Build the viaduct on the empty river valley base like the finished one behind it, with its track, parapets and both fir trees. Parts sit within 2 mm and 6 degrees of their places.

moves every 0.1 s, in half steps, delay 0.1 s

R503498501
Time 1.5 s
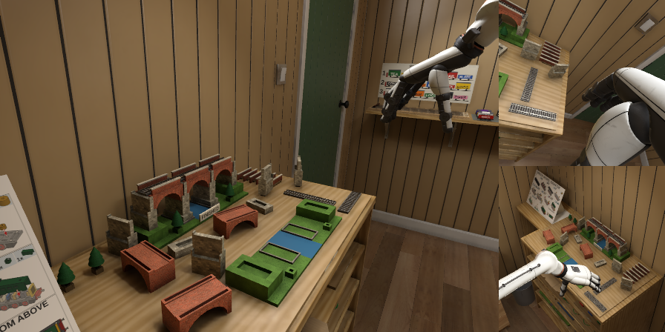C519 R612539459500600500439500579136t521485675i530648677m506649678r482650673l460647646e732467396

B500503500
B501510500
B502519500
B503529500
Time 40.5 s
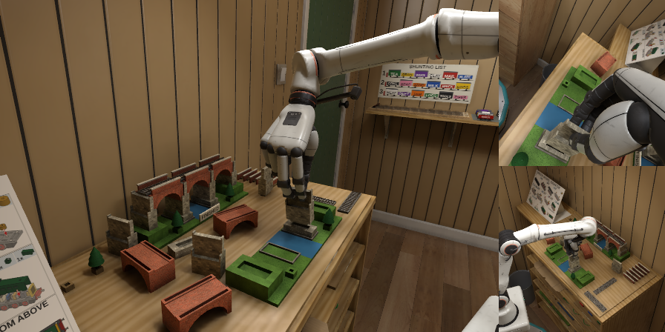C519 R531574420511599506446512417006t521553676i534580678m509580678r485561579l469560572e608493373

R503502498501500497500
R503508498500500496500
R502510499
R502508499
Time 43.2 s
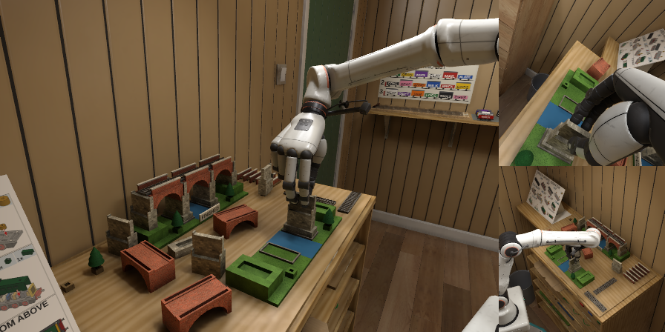C519 R534578422500600496445497417019t521547677i534586678m509587678r486559583l469557576e610493376

R502488499r500499506l501499505
R502478499t500499500r500500506l501499503
R502462499l501500502
R502452499
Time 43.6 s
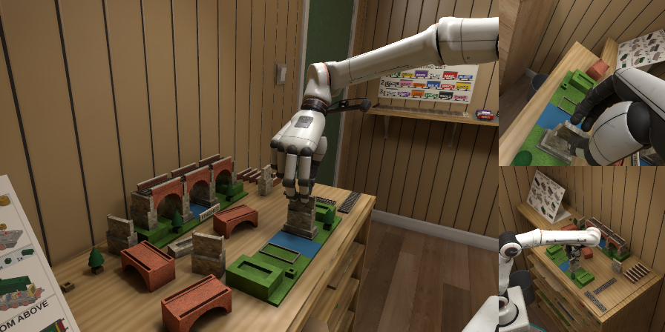C519 R534576422500600496445497417019t521546677i534587678m509587678r486557592l469556583e611493376

R503460501r500500501
R502474499
R502486499
hold
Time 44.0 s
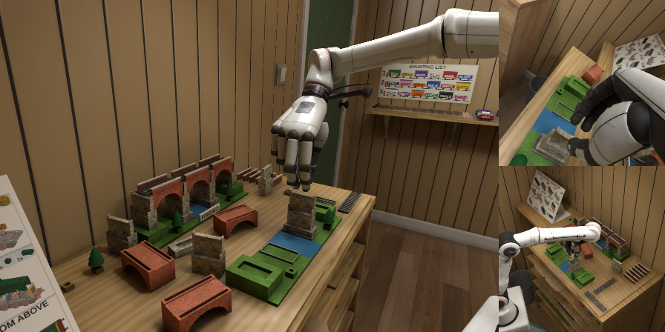C519 R534568422499600497445497417020t521546677i534587678m509587678r486557594l470556584e611493375

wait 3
Rt501498500i500503501
Rt500486503i499518504m499490492
Rt500465504i499540504m498474466
Rt500451500i491546500m499475444
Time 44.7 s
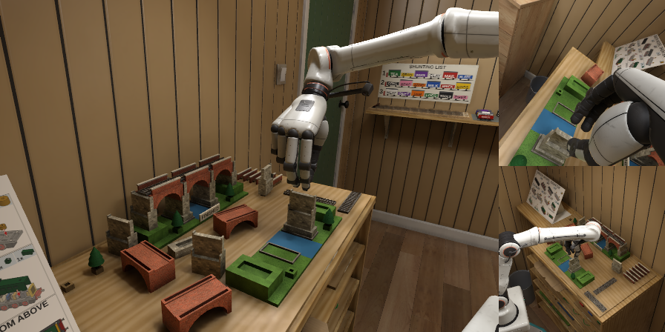C519 R534567422500600496445497417025t521542677i534592680m509585676r486557594l470556584e611493375

Rt501458497i491541495m501486445
Rt501470494i492524494m502501463
Ri495512496m501502483
Rt500493498
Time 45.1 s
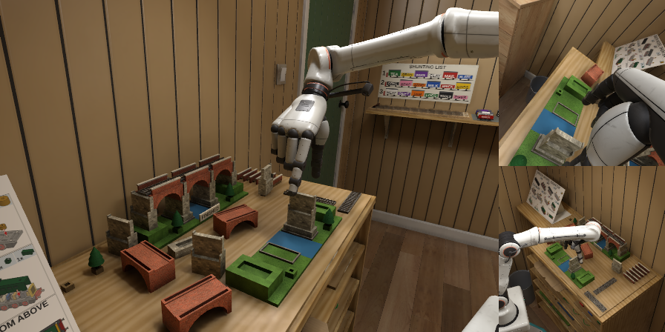C519 R534567422500600496445497417091t522491677i525645678m508561612r486557594l470556584e611493375

hold
hold
hold
hold
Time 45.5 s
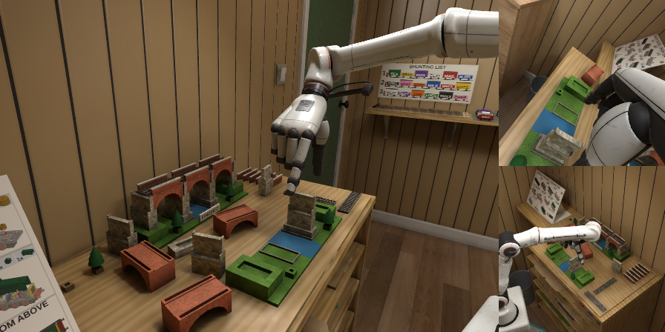C519 R534567422500600496445497417098t522484675i522645677m509562606r486557594l470556584e611493375

R499488498500502500500t500506502i500498501
R491478496500504500500t500512502i500493501
R463484489501508502500t500516501i500488500
R433502481503510501500i499488500
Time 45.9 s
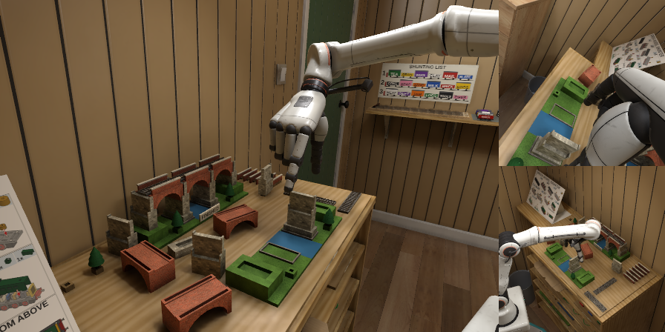C519 R532565422500600496443497418087t522493677i522640678m509562606r486557594l470556584e611493374

R408522473503512501500t499509499i499489499
R394536469501512502500t499510500i499488500
R391544468501514502500t500503500i500498500
R391544468502514503500t500508501i500494501m500500498r500500499l500500499
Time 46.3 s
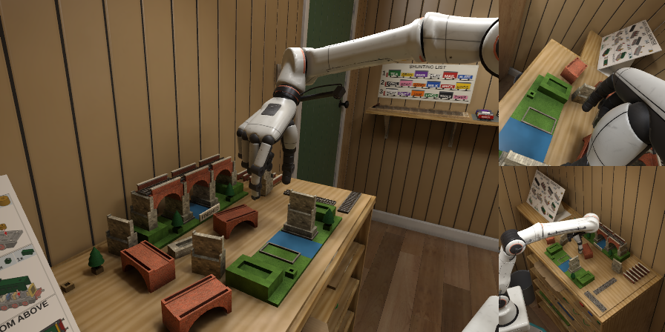C519 R511570416501600497436498423065t521506677i521624678m509562606r486557594l470556584e604495376

R391542468503514505500t500504500i500496500m500500499r500500501l500500501
R391542468503514505500i500495500r500500501
R391544468503514505500t500502500m500500501r500500501
R394542469503512505500i500498500r500500499l501500500
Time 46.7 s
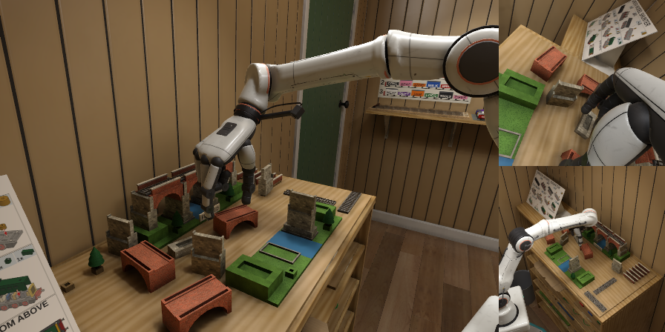C519 R487580410502600498428500430059t521511677i521620678m509562605r486557594l470556585e591502378

R406540474503512505500t501506500i501492500m500500498r500500497l501500497
R425538479503510505500t500500499i500499500m500501500r500500499l500500499
R458532487501506506500t500500499i500502500r500500501
R485526495501504506500t500498500m500500501
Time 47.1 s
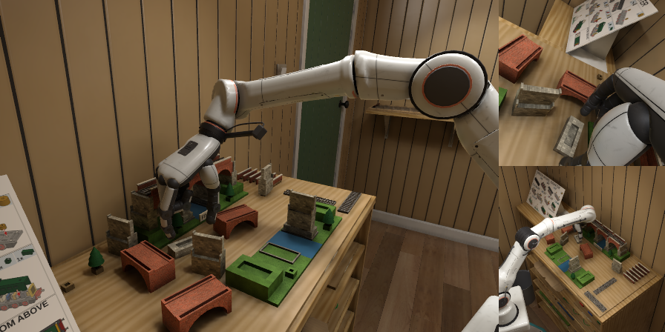C519 R468589404501600499423500436054t522514676i521616678m509562604r486557593l470556583e579510379

R500512500r500500501l501500501
hold
R503498501
hold
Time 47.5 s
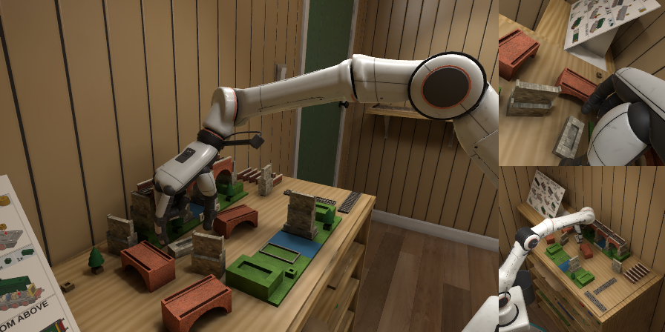C519 R467592404499600499422499437057t522513677i521620678m509562605r486557594l470556585e579511379

hold
hold
R503506498
R502514499
R502522499
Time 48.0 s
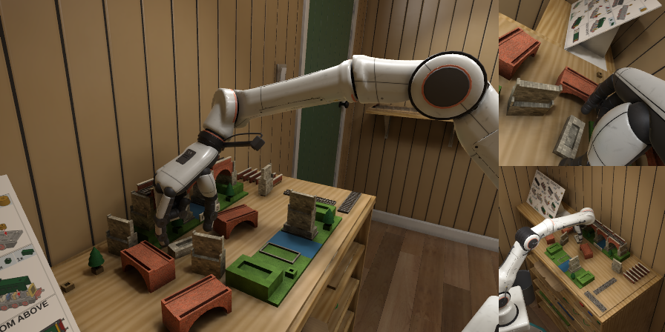C519 R467593404499600500422499437057t522513677i521620678m509562605r486557594l470556585e579511379

R502526499
R503520498
R503512501
hold
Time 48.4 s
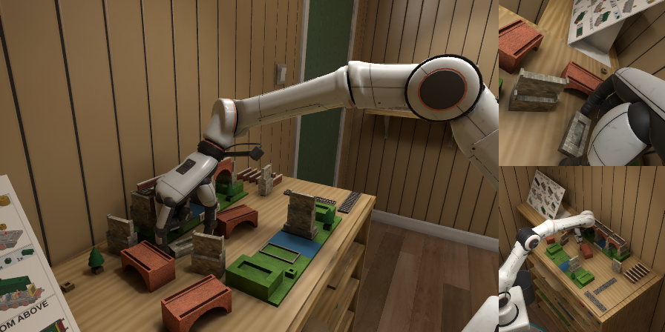C519 R467599404499600499422499437057t522513677i521620678m509562605r486557594l470556585e578512379

hold
hold
Rt500505500i500495500
hold
Rt500505500
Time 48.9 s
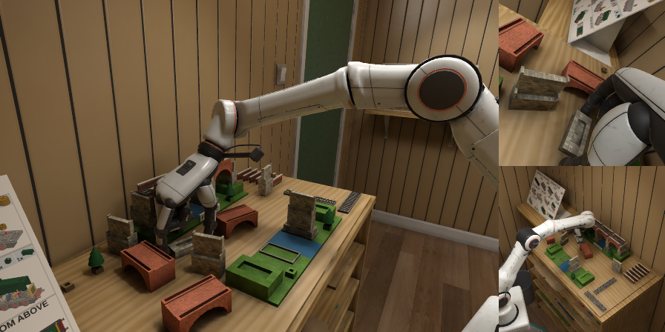C519 R467599404499600500422499437054t522515677i521617678m509562605r486557594l470556585e578512380

Rt499504500i500495500
Rt499504500i500495500
Rt500504500i500495500
Rt501500500i500499500
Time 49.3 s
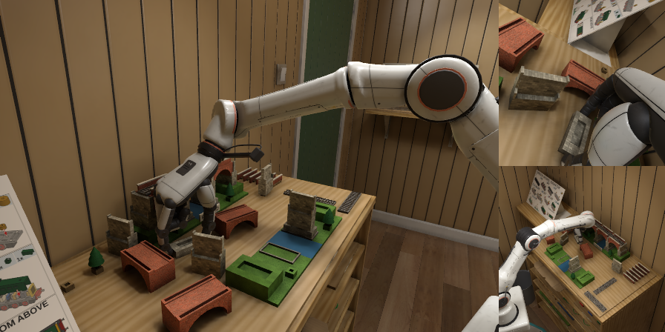C519 R467599404499600500422499437047t521519677i521612678m509562605r486557594l470556585e578512380

Rt501505500i501495500m500500499r500500498l500500499
Rt500509499i501490499m500500495r500500496l500500496
Rt500513499i501487499r500500496l501500496
R503492498500502500500m500500495r500500496l501501496
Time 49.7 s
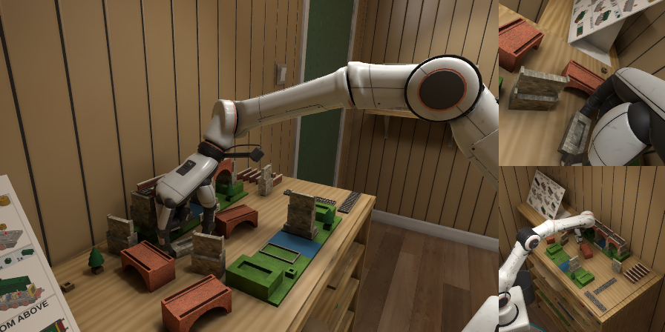C519 R467599404499600500422499437045t521520677i522611678m509562602r486557591l470556582e578512380

R503480498500504500500t501514498i501486498m500500496r500500496l501501496
R511466498500516500500m501500496r500500496
R527458498499532498500m501500496r500501496l500501497
R548462495499546498500m500500496r500501496l500501497
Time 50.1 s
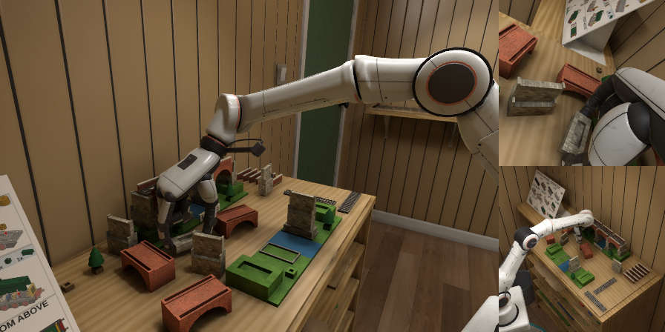C519 R468594404500600499417499444045t522520676i521610678m509562597r486557587l470557578e580509378

R570476494499552498500t500514499m500500496r500501496l500501497
R587488491498554497500m500500496r499501496l500501497
R594494491496554498500
R594496491498552497500m500501497r499502498l500501498
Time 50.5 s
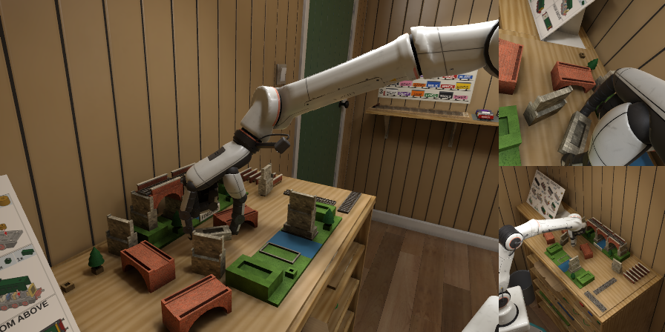C519 R484590402500600497402500481045t521520677i521610678m509562592r486558582l469558574e598495368

R593496492498552497500
R592496491498552497500
R590496492498550497500m500501499r500502499
R586498492498550497500
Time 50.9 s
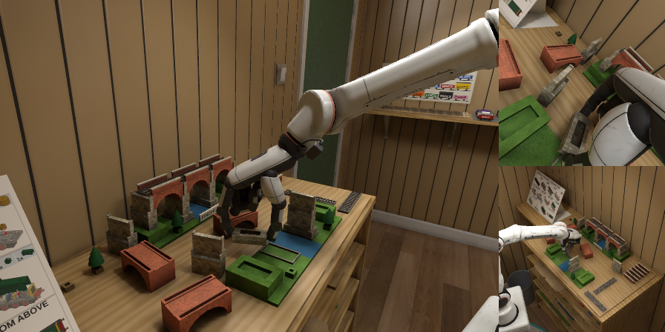C519 R504590400499600493403500522045t521520677i521610678m509563589r486559580l469559573e619488356

R578502494498546497500
R561508494498538497500
R531516498500524496500
R509518499500510496500
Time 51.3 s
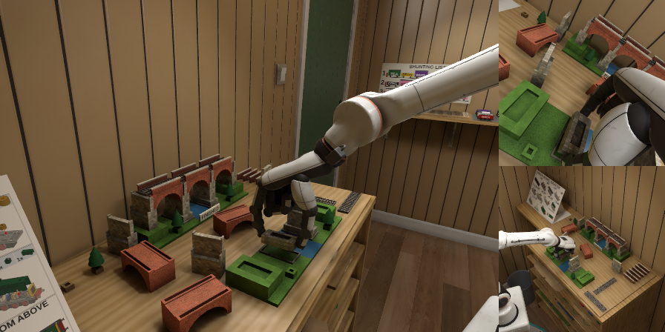C519 R519591399496600491415501552046t521520677i521610678m509564589r486561580l469559572e635486347

R500510500501502497500
R501502502
hold
hold
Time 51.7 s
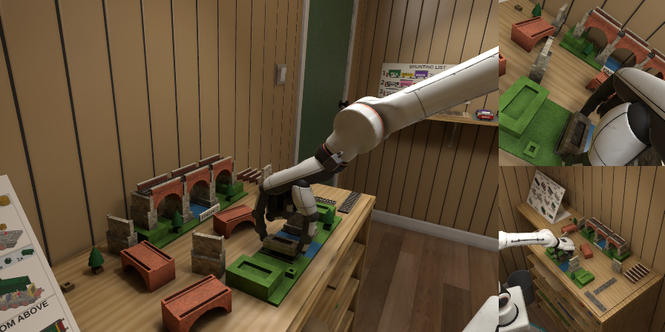C519 R519594399497600491416502555046t521520677i521610678m509564589r486561580l469559572e635486347

hold
hold
R501500502
hold
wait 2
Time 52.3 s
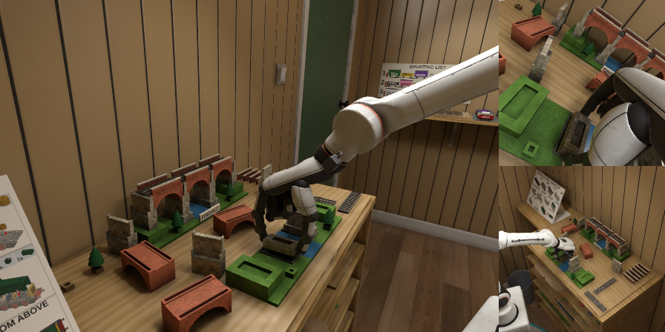C519 R519594399497600492416502554046t521520677i521610678m509564589r486561580l469559572e634486347

R498502501
R497506502501502497500
R498508501
R501508502
hold
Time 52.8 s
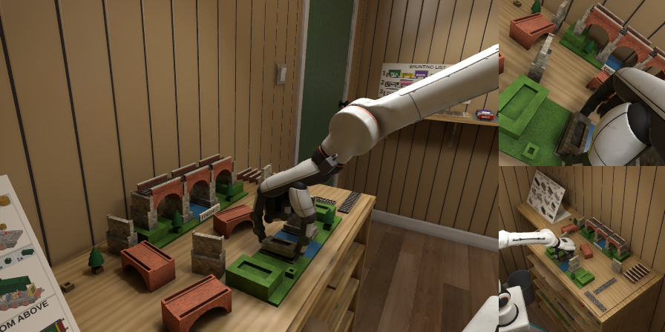C519 R518595399499600492417503555046t521520677i521610678m509564589r486561580l469559572e633486348

R502502503501500502500
R503502501505500501500
R502504496509500499500
R501504495511500498500
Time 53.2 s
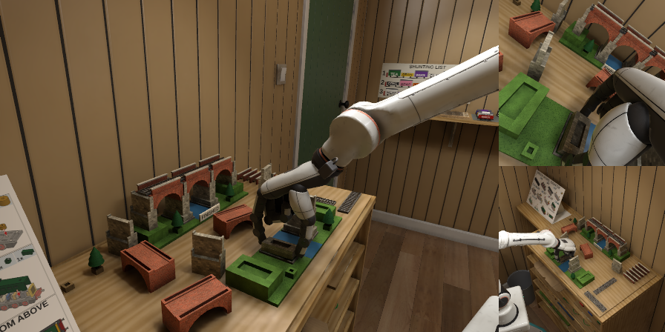C519 R518596400498600494417502555046t521520677i521610678m509564589r486561580l469559572e633486348

R501504495511500498500
hold
R502500499503500501500
hold
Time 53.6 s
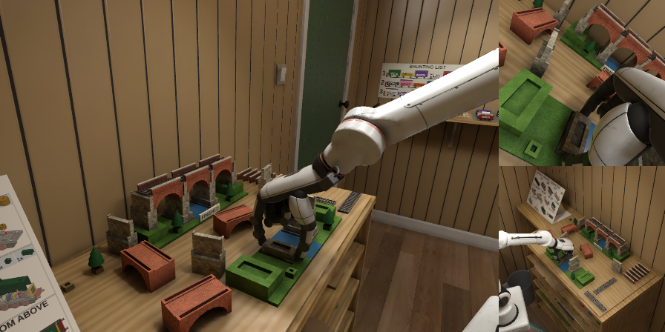C519 R518597399499600500417499555046t521520677i521610678m509564589r486561580l469559572e633486348

hold
Rt502511499i501491499
Rt500504500i500497500
Rt500499500i500501500
Rt500498500i500501500
Rt500498500i500502500
Rt500498500i500502500
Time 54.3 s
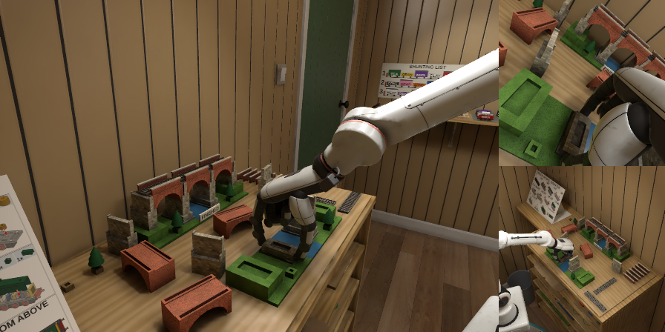C519 R518597399499600501417499555049t521518677i521612678m509564589r486561580l469559572e634486348

Rt500495500i500506500m500499503r500499502l500499502
Ri500506500m500499508r500498506
Rm500497511r500498505l501497507
Rt500499500m500498510r500498509l501499504
R501496502m500500508l502497505
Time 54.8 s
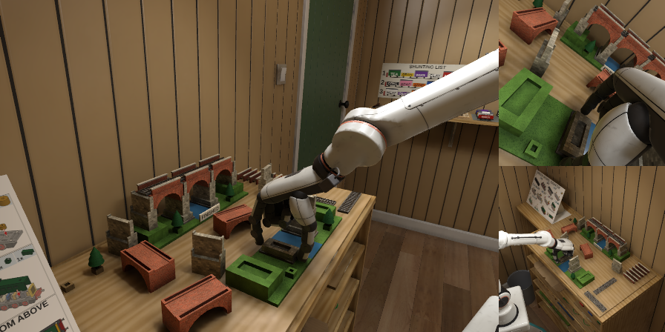C519 R518597399499600501417499555056t521513677i521618678m509562596r486559585l469558575e634486348

R501486502m500501505r500499507l501498504
R502476499r500500503l501498504
R502470499m500500502r500500503
R503474501l500500502
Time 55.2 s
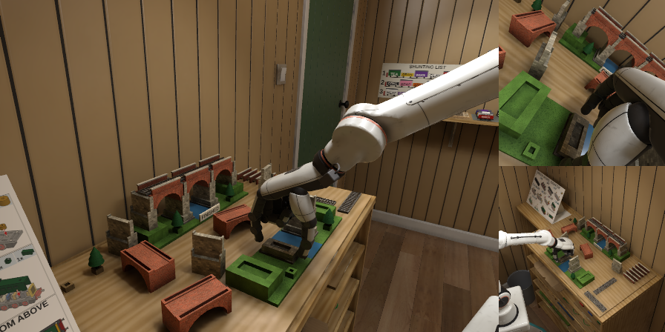C519 R518595399499600501417498555056t521513677i521619678m509562604r486557593l470554582e635486347

R503484501l500501502
hold
R500498500
hold
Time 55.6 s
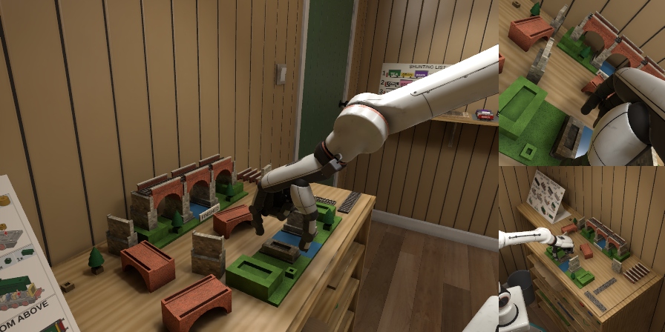C519 R518591399499600501417498555056t521513677i521619678m509562605r486557594l470555584e636486346

hold
hold
R498490501498504501500t500506500i500494500
R490482503497512502500t500511500i500489500
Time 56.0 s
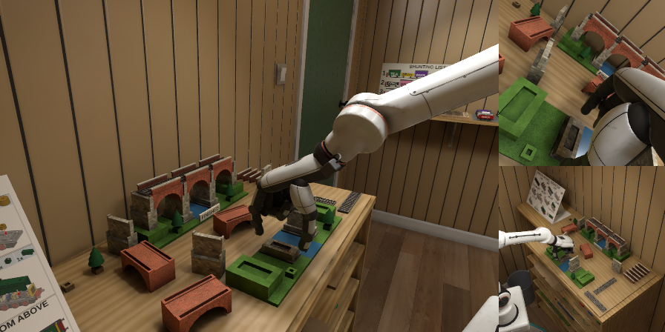C519 R518591399499600501417499556056t521513677i521618678m509562605r486557594l470555584e636486347

R469478502494520506500t500512500i500488500
R444476503491528508500t500511500i500488500
R420474502488538511500t500510500i500488500
R404474502488544516500t500509500i500488500
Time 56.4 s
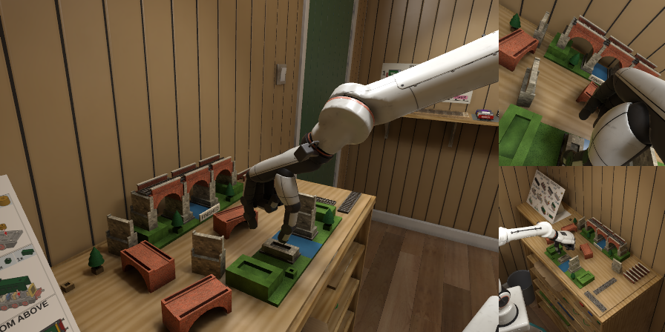C519 R508586399494600495428499570035t521527677i521604678m509562605r486557594l470555584e632486348

R400474503489546518500t500510500i500488500
R402474502490546519500t501511500i500494500
R401472500493546520500t500510500i500494500
R400472498494546522500t501502499i501495499m499500499r500500499
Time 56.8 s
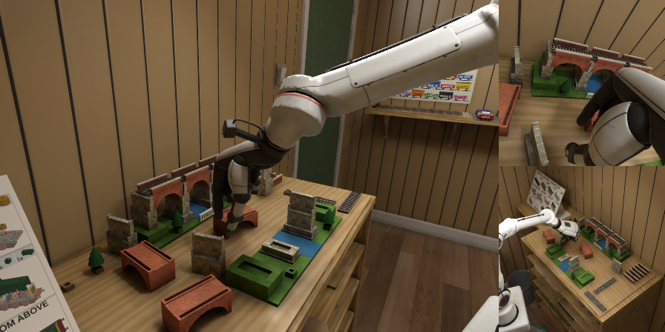C519 R485580400478597491458499591017t521539677i521592678m509562605r486557594l470555584e616488353

R400474498497546523500t500501500i500497500m499500500
R400474498499546522500t500501500i500498500
R399472497500546523500t500507499i500495499m500500498r500500498l500500499
R400472495502546524500t500503500i499500500m500500501r500500501l500500501
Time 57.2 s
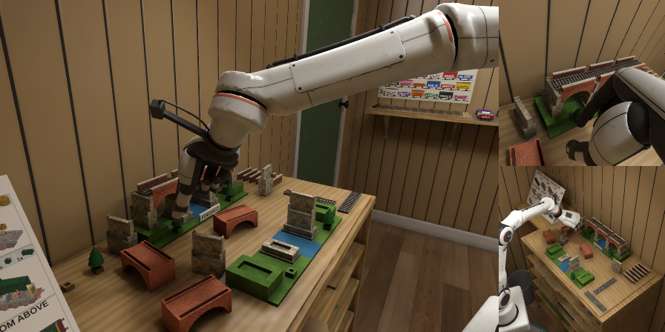C519 R461574400462592499492498600012t521542677i522588678m509561605r486557593l470555584e596494354

R409478495503542521500t500501500i500502500m500500501r500500501l500500501
R416482495504538519500
R429492497506536518500
R444512495507536517500l501500500
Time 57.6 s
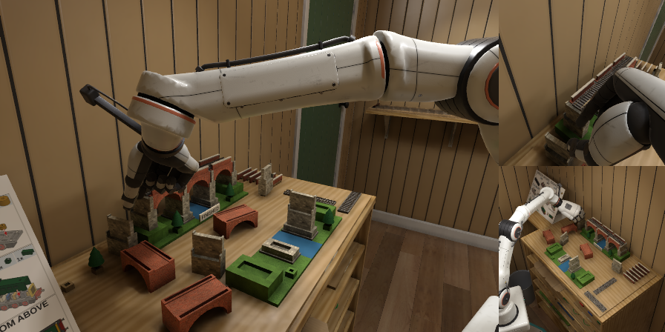C519 R441570399451586515524497597010t521544676i522589678m509562606r486557594l469555585e575507352

R465526495506530515500
R485528497503518510500
R500518500m499500500
R504506500501500502500
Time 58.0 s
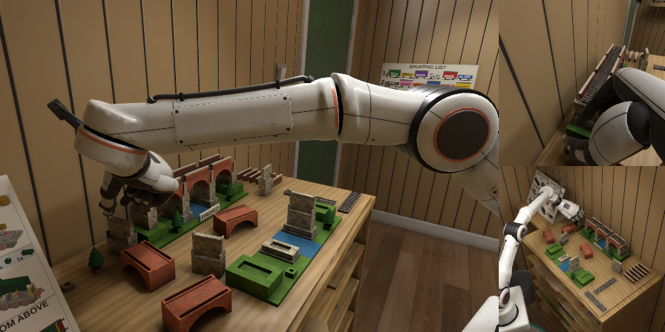C519 R434575399448581527542497590010t521544676i522589678m509562606r486557594l470555585e561522349

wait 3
Ri501500500
hold
Rm499500499
hold
hold
R504508500m499500500
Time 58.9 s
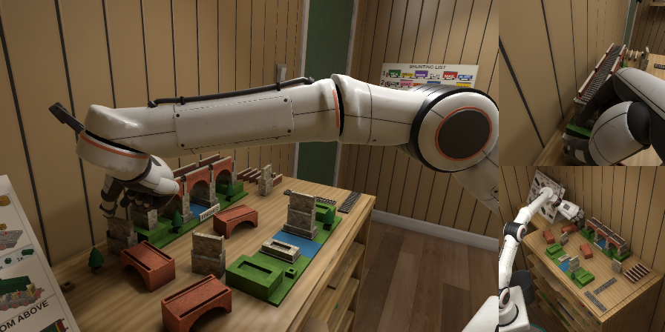C519 R434575399448581527542496591010t521544676i524588678m507562606r486557594l470555585e561522349

R503520498500502500500i501501500
R503532498
R502536499
R503528501
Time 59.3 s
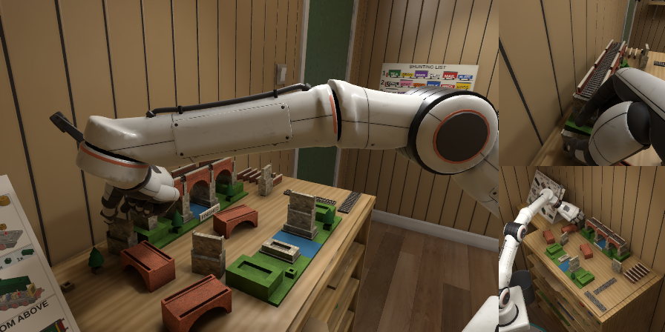C519 R434580399448581528543496590010t521544676i525588678m507562606r486557594l470555585e560522349

R504516500
R504506500m499500500
hold
hold
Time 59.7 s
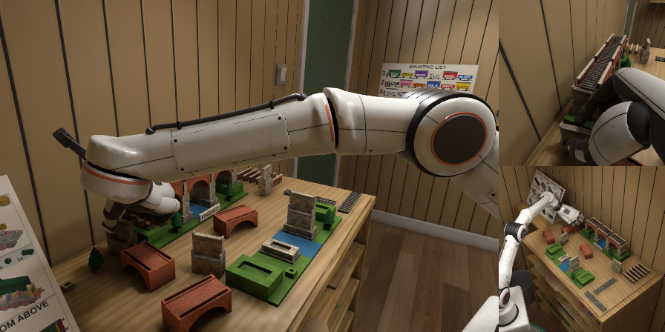C519 R434585399448581528543496590010t521544676i525588678m506562606r486557594l470555585e560523349

Rt500502500i500499500
Rt500505500i501497500m499499500
hold
Rt500504500i501497500m499500500
Rt500504500i501497500m499500500
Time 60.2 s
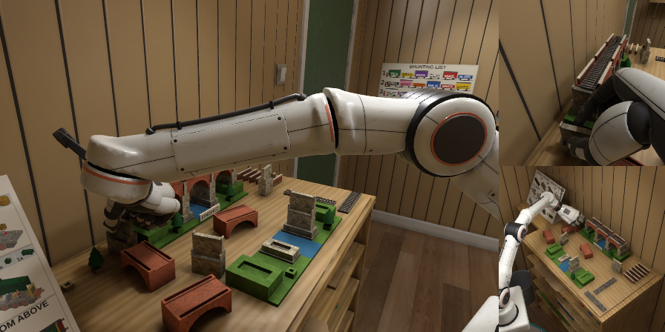C519 R434585399448581528543496590005t522548677i526586678m505562606r486557594l470555585e560523349

Rt500504500
Rt500504500i501497500m499500500
Rt500504500i501497500
Rt500504500m499500500
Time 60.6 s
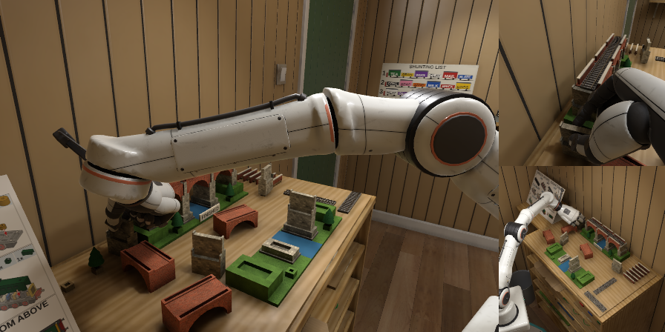C519 R434585399448581528543496590000t522552677i527583678m504562606r486557594l470555585e560523349

Rt499500500i499501500m501500500
Rt500504498i498497498m501500498r500500498l500500499
Rt501509497i499492497m502499495r500500496l500500496
R502494499t501512496i499489496m502499495r500500496l501500496
